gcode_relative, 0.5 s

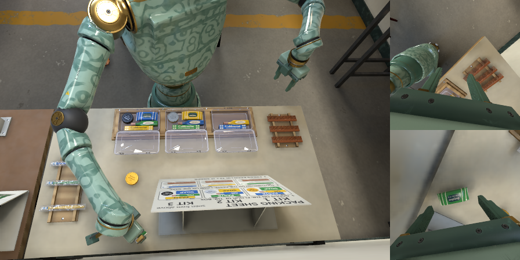R 533 -473 57, 0 0 -100, -97 -22 0, 105. L 389 288 133, 0 -1 -100, 100 0 1, 60. Base. Camera 675 -378 883, -35 29 -89, 54 84 6

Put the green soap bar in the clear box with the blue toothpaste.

T1 G91 G1 X4.3 Y0.2 Z-43.7
